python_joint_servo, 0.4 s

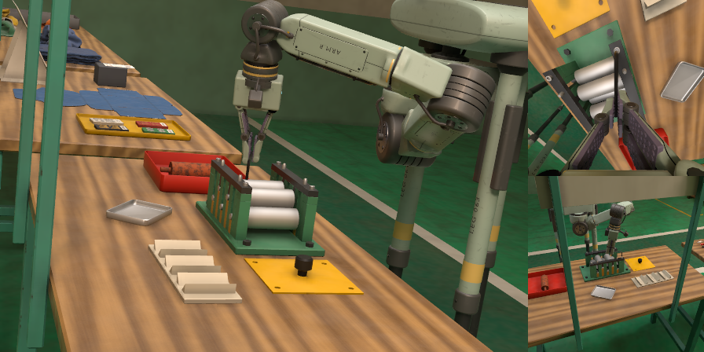R joints -76 110 70 110 54 99 -106, 606 80 160, -9 -16 -98, 91 -42 -1, 3. Torso joints 618. Base. Camera 1220 1562 474, -39 -90 -22, -92 37 13
arm.servo_j([-1.334, 1.921, 1.227, 1.917, 0.937, 1.721, -1.852])
arm.gripper.move(0.003)
torso.move(0.618)
base.move(0.000, 0.000, 0.000)

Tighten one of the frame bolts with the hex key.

arm.servo_j([-1.337, 1.916, 1.235, 1.918, 0.946, 1.714, -1.853])
arm.gripper.move(0.000)
